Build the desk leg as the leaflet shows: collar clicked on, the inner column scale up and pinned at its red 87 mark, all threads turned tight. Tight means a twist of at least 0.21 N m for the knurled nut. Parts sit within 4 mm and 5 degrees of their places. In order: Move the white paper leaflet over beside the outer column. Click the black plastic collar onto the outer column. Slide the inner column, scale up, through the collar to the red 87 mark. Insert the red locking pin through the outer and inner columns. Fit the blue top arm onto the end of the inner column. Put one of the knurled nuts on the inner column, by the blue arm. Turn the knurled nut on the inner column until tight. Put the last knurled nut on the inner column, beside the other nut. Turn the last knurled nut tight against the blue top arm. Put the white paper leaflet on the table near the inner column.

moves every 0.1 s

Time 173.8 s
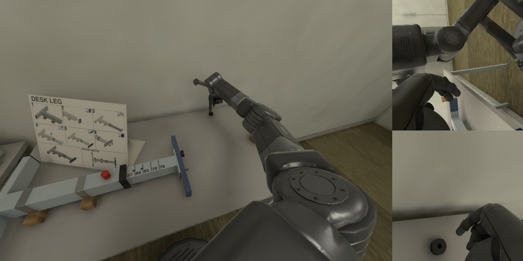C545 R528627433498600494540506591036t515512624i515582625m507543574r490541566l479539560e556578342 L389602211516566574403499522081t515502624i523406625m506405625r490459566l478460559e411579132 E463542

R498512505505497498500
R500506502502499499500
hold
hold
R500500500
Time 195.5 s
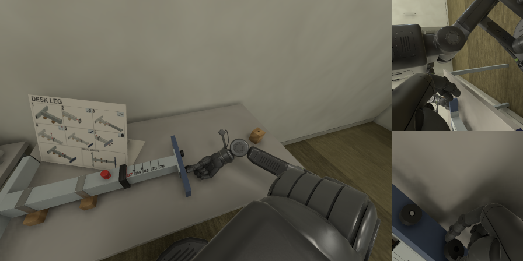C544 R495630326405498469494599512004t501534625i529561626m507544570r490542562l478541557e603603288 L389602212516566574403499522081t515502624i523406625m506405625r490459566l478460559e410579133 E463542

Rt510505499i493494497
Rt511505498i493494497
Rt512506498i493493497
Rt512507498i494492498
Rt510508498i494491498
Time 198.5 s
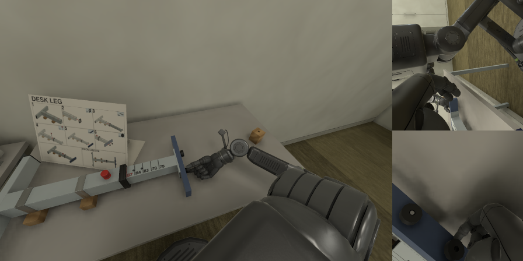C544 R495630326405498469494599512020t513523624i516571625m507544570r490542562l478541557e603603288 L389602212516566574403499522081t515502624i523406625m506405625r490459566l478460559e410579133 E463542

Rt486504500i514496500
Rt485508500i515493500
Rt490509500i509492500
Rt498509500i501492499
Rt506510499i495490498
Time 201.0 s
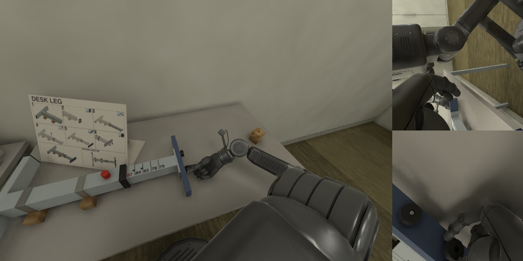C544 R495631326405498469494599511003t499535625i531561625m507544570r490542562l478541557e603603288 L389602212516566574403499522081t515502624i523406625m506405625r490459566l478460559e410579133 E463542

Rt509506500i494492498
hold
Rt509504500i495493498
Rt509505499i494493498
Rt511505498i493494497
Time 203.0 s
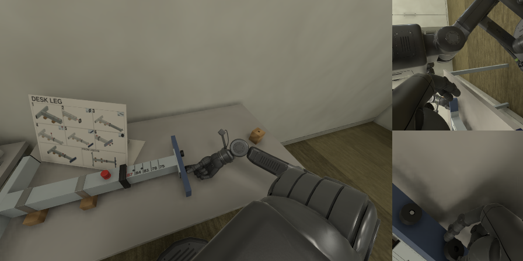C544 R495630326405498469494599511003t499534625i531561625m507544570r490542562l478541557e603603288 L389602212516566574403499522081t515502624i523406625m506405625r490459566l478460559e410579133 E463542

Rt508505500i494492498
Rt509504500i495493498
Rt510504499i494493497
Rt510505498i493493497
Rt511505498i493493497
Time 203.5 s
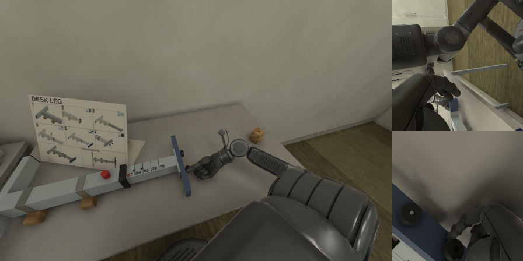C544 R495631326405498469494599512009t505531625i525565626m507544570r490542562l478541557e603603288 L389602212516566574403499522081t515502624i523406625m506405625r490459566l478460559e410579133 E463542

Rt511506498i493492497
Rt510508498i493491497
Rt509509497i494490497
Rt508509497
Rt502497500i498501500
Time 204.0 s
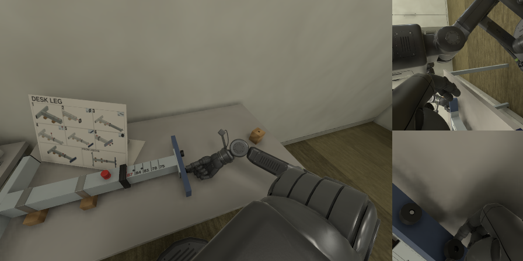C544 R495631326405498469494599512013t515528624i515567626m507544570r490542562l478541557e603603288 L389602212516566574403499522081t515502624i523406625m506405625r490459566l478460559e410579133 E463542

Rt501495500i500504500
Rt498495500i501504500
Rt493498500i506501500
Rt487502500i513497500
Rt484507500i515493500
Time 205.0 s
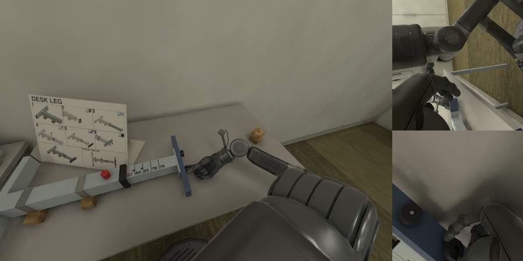C544 R495630326405498469494599511003t500535624i531561625m507544570r490542562l478541557e603603288 L389602212516566574403499522081t515502624i523406625m506405625r490459566l478460559e410579133 E463542

Rt508504500
Rt509504500i494493498
Rt510505499i494493497
Rt511505498i493493497
Rt511506498i492493497
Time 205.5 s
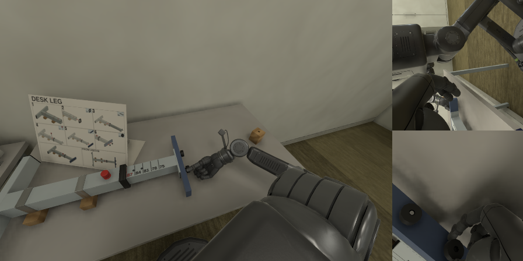C544 R495631326405498469494599512009t505531625i526564626m507544570r490542562l478541557e603603288 L389602212516566574403499522081t515502624i523406625m506405625r490459566l478460559e410579133 E463542

Rt511507498i492492497
Rt510508497i494491497
Rt508509497i496490497
Rt503499500i497500500
Rt501496500i499503500
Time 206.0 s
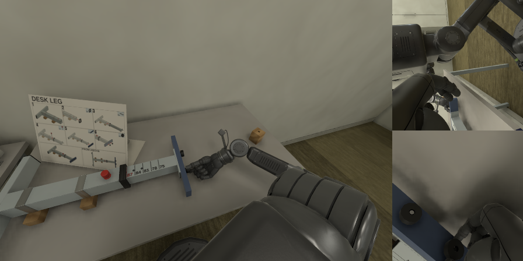C544 R495630326405498469494599512014t515528625i515568626m507544570r490542562l478541557e603603288 L389602212516566574403499522081t515502624i523406625m506405625r490459566l478460559e410579133 E463542

Rt500495500i500504500
Rt496496500i504502500
R499500501t489500500i510499500
Rt485505500i515495500
Rt486508500i514492500
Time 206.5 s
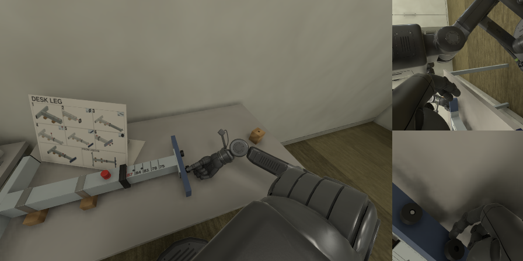C544 R495630326405498468494599511018t505525625i525569626m507544570r490542562l478541557e603603289 L389602212516566574403499522081t515502624i523406625m506405625r490459566l478460559e410579133 E463542

Rt494509500i507492499
Rt502510499i499491498
Rt508511499i494490498
Rt509507500
Ri494493498
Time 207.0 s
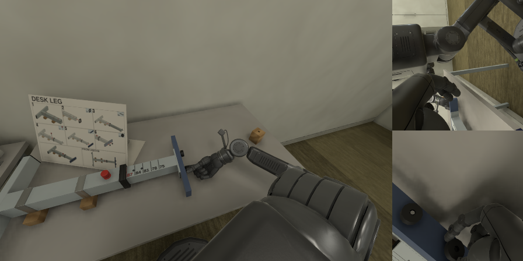C544 R495630326405498469494599512004t500534625i530561626m507544570r490542562l478541557e603603289 L389602212516566574403499522081t515502624i523406625m506405625r490459566l478460559e410579133 E463542

Rt509505500
Rt509505499i494494497
Rt510506498i493493497
Rt511506498i493493497
Rt511507497i493492497
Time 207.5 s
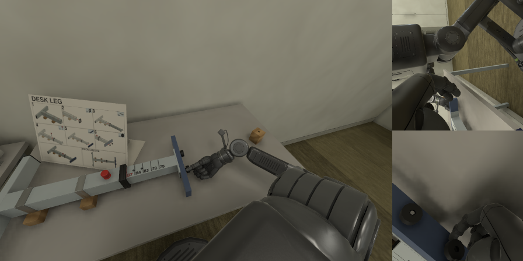C544 R495630326405498469494599512010t506530625i524565626m507544570r490542562l478541557e603603288 L389602212516566574403499522081t515502624i523406625m506405625r490459566l478460559e410579133 E463542

Rt511508497i494491497
Ri495490497
Rt504499500i496500500
Rt502497500i498502500
Rt500495500i499504500
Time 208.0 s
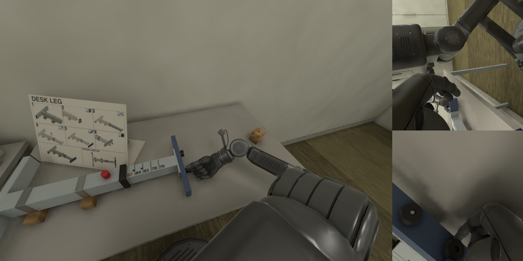C544 R495630326405498469494599512015t515527625i515569626m507544570r490542562l478541557e603603288 L389602212516566574403499522081t515502624i523406625m506405625r490459566l478460559e410579133 E463542

Rt498496500i502503500
Rt492499500i508500500
Rt486504500i513496500
Rt485508500i515493500
Rt490509500i509492500
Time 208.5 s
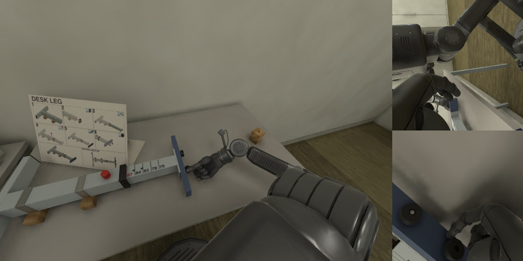C544 R495630326405498469494599511013t499528625i531566626m507544570r490542562l478541557e603603288 L389602212516566574403499522081t515502624i523406625m506405625r490459566l478460559e410579133 E463542

Rt499509500i502492499
Rt506510500i496490498
Rt509510499i494490497
Rt508506500i494492498
Rt508505500i494493498
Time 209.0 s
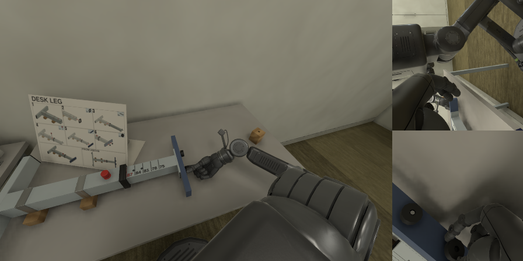C544 R495630326405498469494599512004t500534625i529562626m507544570r490542562l478541557e603603288 L389602212516566574403499522081t515502624i523406625m506405625r490459566l478460559e410579133 E463542

Rt509505499i494493497
R500500500t511505498i494493497
Rt511505498i493493497
Rt512506498i493493497
Rt511508498i493492497
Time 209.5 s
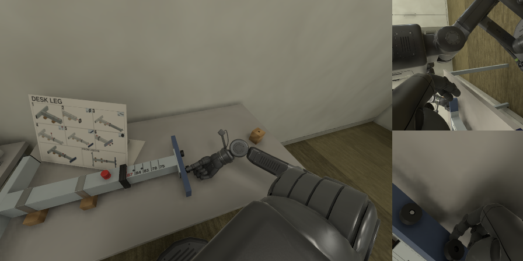C544 R495631326405498469494599512012t509529625i521566626m507544570r490542562l478541557e603603288 L389602212516566574403499522081t515502624i523406625m506405625r490459566l478460559e410579133 E463542

Ri494491497
Rt507510497
Rt502498500i497500500
Rt501495499i499503500
Rt499495500i500504500
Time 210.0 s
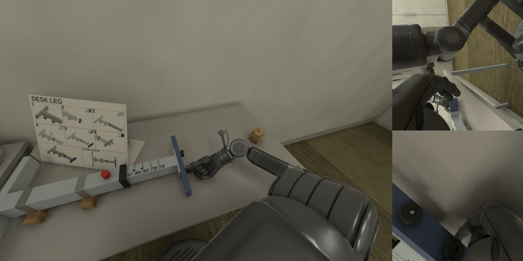C544 R495630326405498469494599512016t515526625i515569626m507544570r490542562l478541557e603603288 L389602212516566574403499522081t515502624i523406625m506405625r490459566l478460559e410579133 E463542

Rt494497500i505502500
Rt488502500i512498500
Rt484506500i515494500
Rt487508500i512492500
Rt495509499i504492499
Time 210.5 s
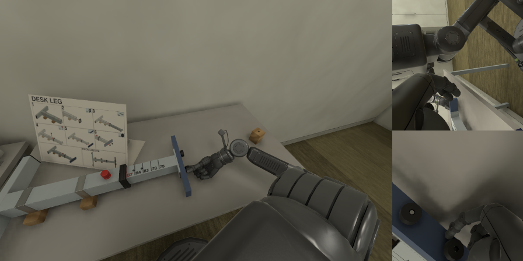C544 R495630326405498469494599511011t497529625i532564626m507544570r490542562l478541557e603603288 L389602212516566574403499522081t515502624i523406625m506405625r490459566l478460559e410579133 E463542

Rt504511499i498491498
Rt508511499i494490497
Rt509506500i494491498
Ri495492498
Rt509504500i494493498
Rt510504499i494493497
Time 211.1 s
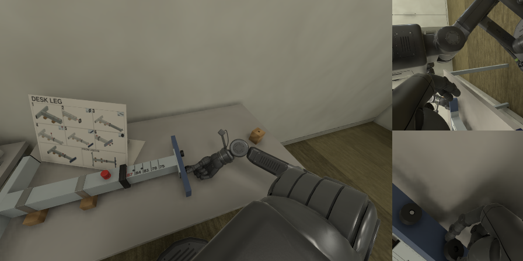C544 R495631326405498469494599512004t501534625i529562626m507544570r490542562l478541557e603603288 L389602212516566574403499522081t515502624i523406625m506405625r490459566l478460559e410579133 E463542

Rt511505498i493493497
Rt512506498i493493497
Rt512506498i493492497
Rt511508498i493491497
Rt509509498
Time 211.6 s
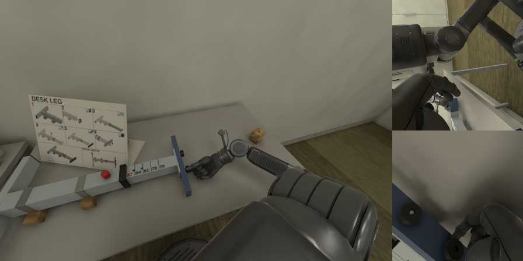C544 R495631326405498469494599512012t510529625i520567626m507544570r490542562l478541557e603603288 L389602212516566574403499522081t515502624i523406625m506405625r490459566l478460559e410579133 E463542

Rt504499500i497499500
Rt502496500i499502500
Rt501495500i500504500
Rt498496500i503502500
Rt491500500i509500500
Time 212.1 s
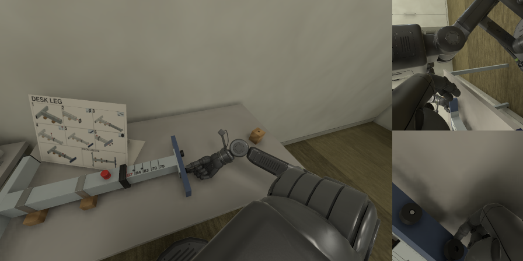C544 R495630326405498469494599512019t515524625i516571626m507544570r490542562l478541557e603603288 L389602212516566574403499522081t515502624i523406625m506405625r490459566l478460559e410579133 E463542

Rt485504500i514495500
Rt485508500i514493500
Rt491509499i508492499
Rt500510500i500491499
Rt507511499i495490498
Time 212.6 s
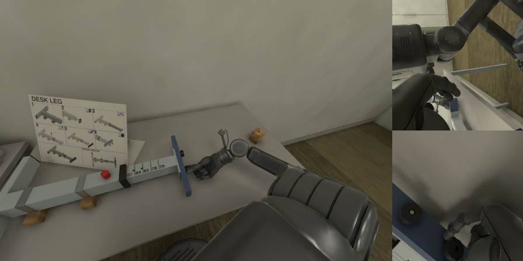C544 R495630326405498469494599511006t498533625i532562625m507544570r490542562l478541557e603603288 L389602212516566574403499522081t515502624i523406625m506405625r490459566l478460559e410579133 E463542

Rt509510499i494490498
Rt509505500i495492498
Ri494493498
Rt509504499i493493497
Rt510505499i493494497
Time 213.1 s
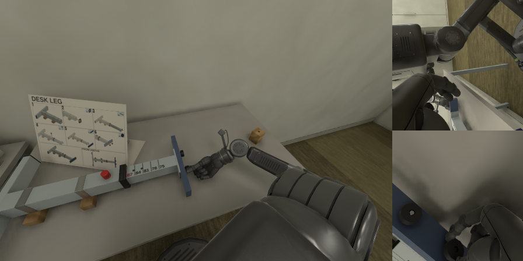C544 R495631326405498469494599512005t501533625i529562626m507544570r490542562l478541557e603603288 L389602212516566574403499522081t515502624i523406625m506405625r490459566l478460559e410579133 E463542

Rt511505498i493493497
Rt512507498i493492497
Rt511507497i493491497
Rt510508497i495490497
Rt508510497i497490497
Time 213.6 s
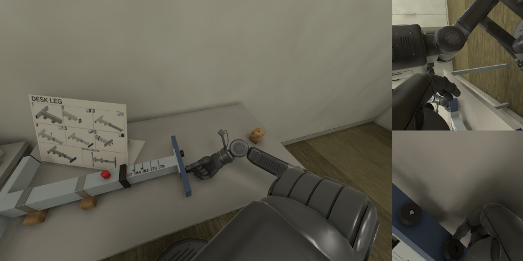C544 R495631326405498469494599512013t511528625i518567626m507544570r490542562l478541557e603603288 L389602212516566574403499522081t515502624i523406625m506405625r490459566l478460559e410579133 E463542

Rt502498500i498501500
Rt500495500i499504500
Rt498495500i501504500
R499500501t494498500i507501500
R499500501t487502500i513497500
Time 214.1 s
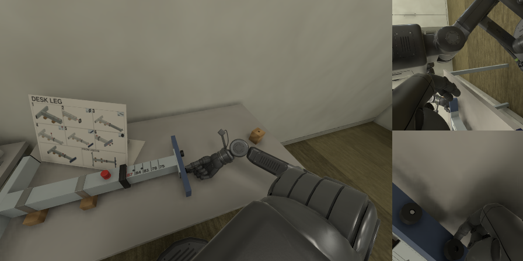C544 R495630326405498469494599512020t513523624i517571626m507544570r490542562l478541557e603603288 L389602212516566574403499522081t515502624i523406625m506405625r490459566l478460559e410579133 E463542

Rt484507500i515493500
Rt488509500i510492500
Rt497509500i503492499
Rt505510499i496490498
Rt509511499i494489497
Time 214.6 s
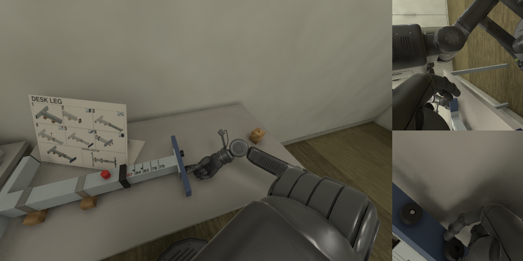C544 R494630326405498469494599511006t498533625i532562625m507544570r490542562l478541557e603603289 L389602212516566574403499522081t515502624i523406625m506405625r490459566l478460559e410579133 E463542

Rt509506500i495492498
Ri495493498
Rt509505500i494493498
Rt510505499i493493498
Rt511505498i493493497
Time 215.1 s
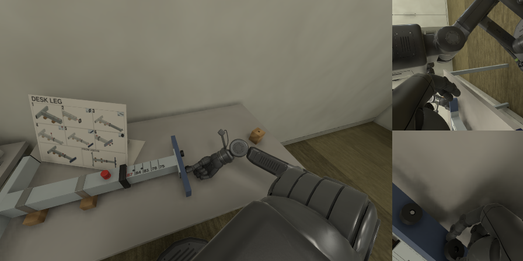C544 R494630326405498469494599512007t502532625i527563626m507544570r490542562l478541557e603603288 L389602212516566574403499522081t515502624i523406625m506405625r490459566l478460559e410579133 E463542

Rt512506498i493493497
Rt512507498i493492497
Rt511508498i494491497
Rt509509497i496490497
Rt503499499i497500499
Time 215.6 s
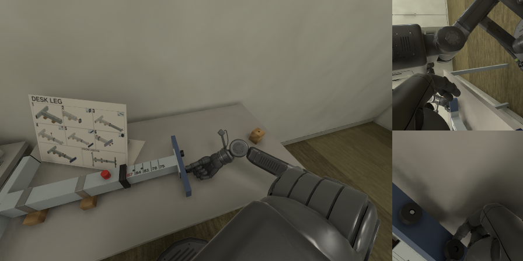C544 R494631326405498469494599512013t514528625i516567626m507544570r490542562l478541557e603603288 L389602212516566574403499522081t515502624i523406625m506405625r490459566l478460559e410579133 E463542

Rt501496500i499503500
Rt500495500i500504500
Rt496497500i504502500
Rt489500500i510499500
Rt485505500i515494500
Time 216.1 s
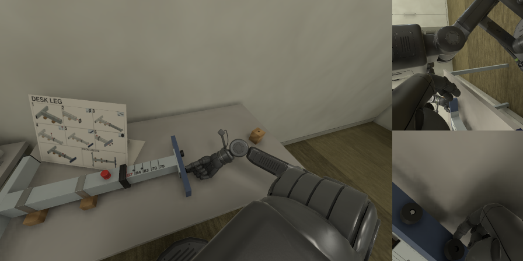C544 R494630326405498469494599512019t510524625i520571626m507544570r490542562l478541557e603603289 L389602212516566574403499522081t515502624i523406625m506405625r490459566l478460559e410579133 E463542

Rt486508500i514492500
Rt493509500i506492500
Rt502510500i499491499
Rt508511499i494490497
Rt509507500i494491498
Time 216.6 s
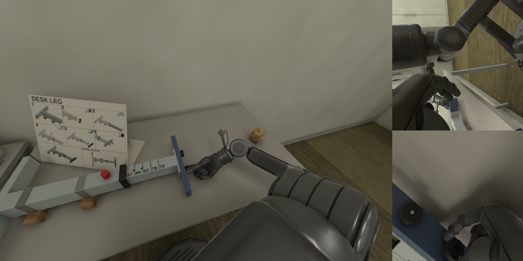C544 R494630326405498469494599511004t500534625i531561626m507544570r490542562l478541557e603603288 L389602212516566574403499522081t515502624i523406625m506405625r490459566l478460559e410579133 E463542

Rt508505500
Rt509505500i495493498
Rt510505499i494493497
Rt511505498i493494497
Rt511505498i492493497
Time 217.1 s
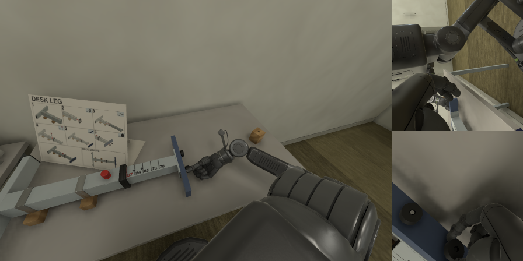C544 R494631326405498469494599512007t503532625i527563626m507544570r490542562l478541557e603603288 L389602212516566574403499522081t515502624i523406625m506405625r490459566l478460559e410579133 E463542

Rt511507498i492492497
Rt511508498i493491497
Rt509509497i495490497
Rt504499499i496499499
Rt502497500i499502500
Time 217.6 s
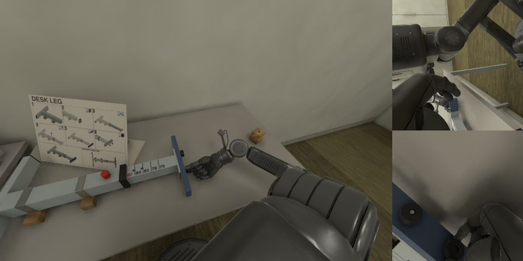C544 R494630326405498469494599512014t514528625i515568626m507544570r490542562l478541557e603603288 L389602212516566574403499522081t515502624i523406625m506405625r490459566l478460559e410579133 E463542

Rt501495500i500504500
Rt498496500i502502500
Rt492499500i508500500
Rt486504500i514496500
Rt485508500i515493500
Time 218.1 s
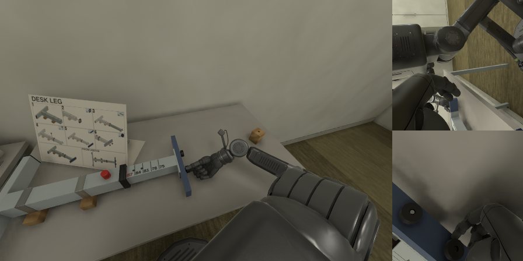C544 R494630326405498469494599511019t510523625i520570626m507544570r490542562l478541557e603603289 L389602212516566574403499522081t515502624i523406625m506405625r490459566l478460559e410579133 E463542

Rt490509500i509492500
Rt498509500i501492499
Rt506510499i496490498
Rt509510499i494489497
Rt509506500i495492498
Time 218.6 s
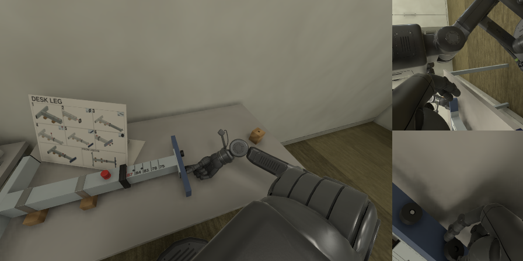C544 R494630326405498469494599511003t500535625i531561626m507544570r490542562l478541557e603603289 L389602212516566574403499522081t515502624i523406625m506405625r490459566l478460559e410579133 E463542

Rt508505500i494493498
Rt509505499i494493497
Rt510505499i493493497
Rt511505498i493493497
Rt512506498i493493497
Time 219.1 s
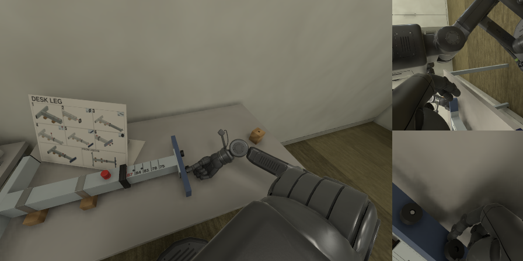C544 R494631326405498469494599512008t503531625i526564626m507544570r490542562l478541557e603603288 L389602212516566574403499522081t515502624i523406625m506405625r490459566l478460559e410579133 E463542

Rt512507498i493492497
Rt511508497i494490497
hold
Rt503498500i498500500
Rt501495500i499503500
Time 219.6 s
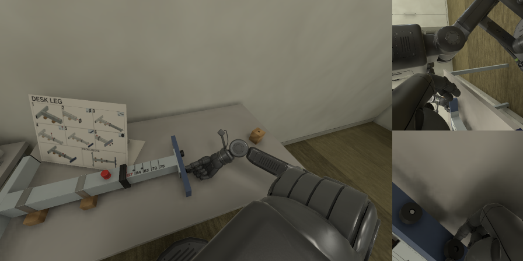C544 R494631326405498469494599512014t515527624i515568626m507544570r490542562l478541557e603603289 L389602212516566574403499522081t515502624i523406625m506405625r490459566l478460559e410579133 E463542

Rt499495500i500504500
Rt495497500i505502500
Rt488502500i511498500
Rt484506500i515494500
Rt487508500i513492500
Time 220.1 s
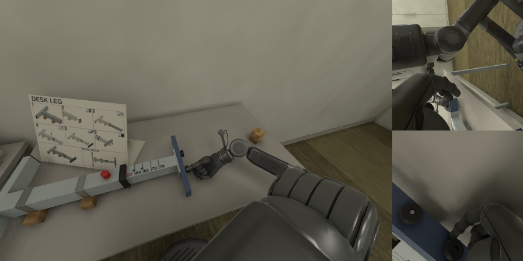C544 R494630326405498469494599511018t506524625i523570626m507544570r490542562l478541557e603603289 L389602212516566574403499522081t515502624i523406625m506405625r490459566l478460559e410579133 E463542

Rt495509500i505492499
Rt504510499i498490498
Rt508511499i493489497
Rt509506500i494492498
hold
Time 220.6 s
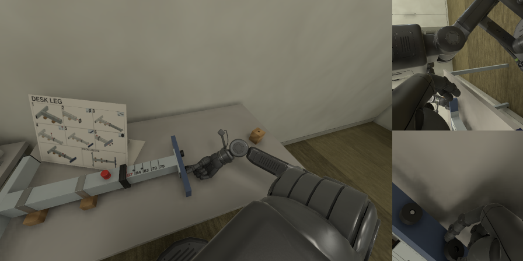C544 R494630326405498469494599511004t500534625i530561625m507544570r490542562l478541557e603603288 L389602212516566574403499522081t515502624i523406625m506405625r490459566l478460559e410579133 E463542

Rt509505500i495493498
Rt510505499i494493498
Rt511505498i493493497
Rt511506498i492493497
Rt511507498i492492497
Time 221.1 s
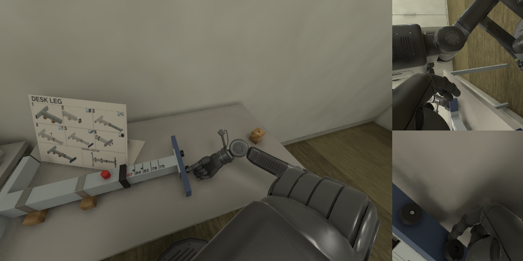C544 R494631326405498469494599512009t505530625i525565626m507544570r490542562l478541557e603603288 L389602212516566574403499522081t515502624i523406625m506405625r490459566l478460559e410579133 E463542

Rt511508497i493491497
Rt510509497
Rt504499500i497499500
Rt501497500i499502500
Rt500495500i500504500
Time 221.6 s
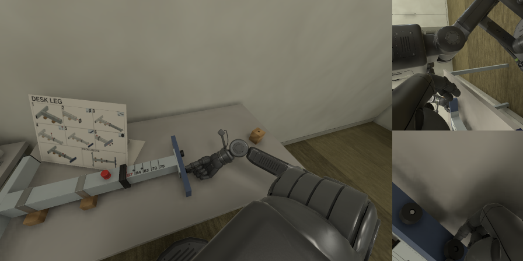C544 R494630326405498469494599512015t515526625i515569626m507544570r490542562l478541557e603603288 L389602212516566574403499522081t515502624i523406625m506405625r490459566l478460559e410579133 E463542

Rt497496500i503502500
R499500501t491499500i509500500
Rt485505500i514495500
Rt485508500i514493500
Rt492509499i508492499
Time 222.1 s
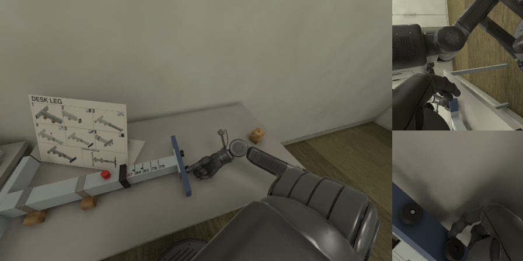C544 R494630326405498468494599512016t503525625i527568626m507544570r490542562l478541557e603603289 L389602212516566574403499522081t515502624i523406625m506405625r490459566l478460559e410579133 E463542

Rt500510499i500491498
Rt507511500i495490498
Rt508510500i494490498
Rt509505500i495492498
Ri495493497
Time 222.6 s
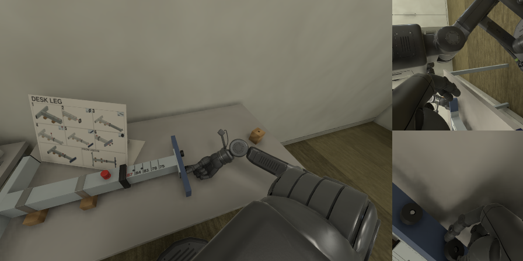C544 R494630326405498469494599511004t500534625i530561626m507544570r490542562l478541557e602603289 L389602212516566574403499522081t515502624i523406625m506405625r490459566l478460559e410579133 E463542

Rt510505499i494493497
Rt511505498i493494497
Rt511505498i492494497
Rt512506498i492493497
Rt511508498i493491498
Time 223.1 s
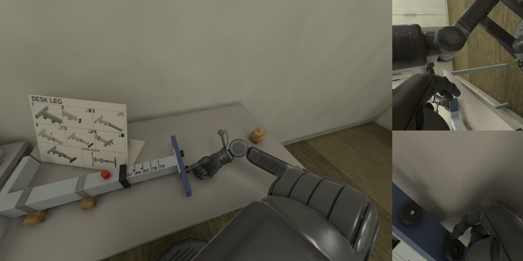C544 R494631326405498469494599512012t507529625i521566626m507544570r490542562l478541557e603603289 L389602212516566574403499522081t515502624i523406625m506405625r490459566l478460559e410579133 E463542

Rt510509498i495490498
Rt508510497
Rt502498499i498501499
Rt500495499i499504499
Rt499495500i501504500
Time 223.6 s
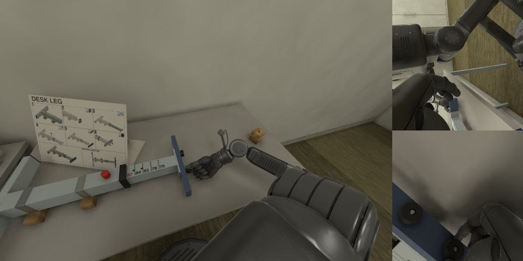C544 R494630326405498469494599512015t515527624i515569626m507544570r490542562l478541557e603603289 L389602212516566574403499522081t515502624i523406625m506405625r490459566l478460559e410579133 E463542

Rt493498500i506501500
Rt487502500i513497500
Rt484507500i515493500
Rt489509500i511492500
Rt497509500i503492499
